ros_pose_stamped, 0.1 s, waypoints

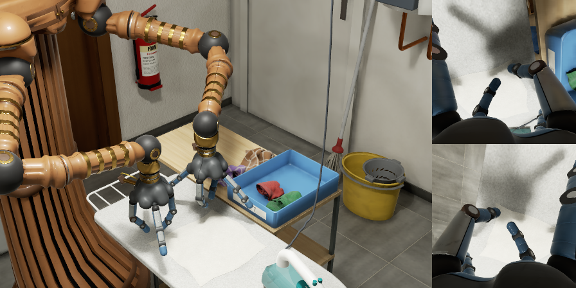R 542 -278 942, 0 0 -100, 80 60 0, 27, tips 0 -24 179, 144 0 160, 0 23 179, -145 0 159. L 647 -91 941, 0 0 -100, 5 100 0, 28, tips 0 24 179, 145 0 159, 0 -24 179, -146 0 158. Base. Camera 1269 -1575 2124, -32 80 -52, 93 36 -2
right_pose: {position: {x: 0.5415, y: -0.2781, z: 0.9416}, orientation: {x: -0.447, y: -0.895, z: -0.001, w: 0.001}}
right_gripper: {position: 0.0273}
right_thumb: {thumb_x: 0.0000, thumb_y: -0.0239, thumb_z: 0.1790}
right_index: {index_x: 0.1437, index_y: 0.0000, index_z: 0.1597}
right_middle: {middle_x: -0.0005, middle_y: 0.0230, middle_z: 0.1791}
right_ring: {ring_x: -0.1445, ring_y: 0.0000, ring_z: 0.1590}
left_pose: {position: {x: 0.6475, y: -0.0906, z: 0.9412}, orientation: {x: -0.026, y: -1.000, z: 0.002, w: 0.001}}
left_gripper: {position: 0.0282}
left_thumb: {thumb_x: 0.0000, thumb_y: 0.0240, thumb_z: 0.1790}
left_index: {index_x: 0.1446, index_y: 0.0000, index_z: 0.1590}
left_middle: {middle_x: -0.0003, middle_y: -0.0238, middle_z: 0.1786}
left_ring: {ring_x: -0.1457, ring_y: 0.0000, ring_z: 0.1575}
base: {forward: 0.0000, left: 0.0000, turn_left: 0.000}

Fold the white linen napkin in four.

right_pose: {position: {x: 0.5416, y: -0.2779, z: 0.9396}, orientation: {x: -0.447, y: -0.895, z: -0.001, w: 0.000}}
right_gripper: {position: 0.0269}
right_thumb: {thumb_x: 0.0000, thumb_y: -0.0237, thumb_z: 0.1794}
right_index: {index_x: 0.1469, index_y: 0.0000, index_z: 0.1565}
right_middle: {middle_x: -0.0004, middle_y: 0.0234, middle_z: 0.1793}
right_ring: {ring_x: -0.1465, ring_y: 0.0000, ring_z: 0.1570}
left_pose: {position: {x: 0.6483, y: -0.0921, z: 0.9411}, orientation: {x: -0.026, y: -1.000, z: 0.001, w: 0.001}}
left_gripper: {position: 0.0280}
left_thumb: {thumb_x: 0.0000, thumb_y: 0.0233, thumb_z: 0.1789}
left_index: {index_x: 0.1455, index_y: 0.0000, index_z: 0.1581}
left_middle: {middle_x: -0.0003, middle_y: -0.0237, middle_z: 0.1794}
left_ring: {ring_x: -0.1464, ring_y: 0.0000, ring_z: 0.1570}
base: {forward: -0.0001, left: 0.0000, turn_left: -0.001}
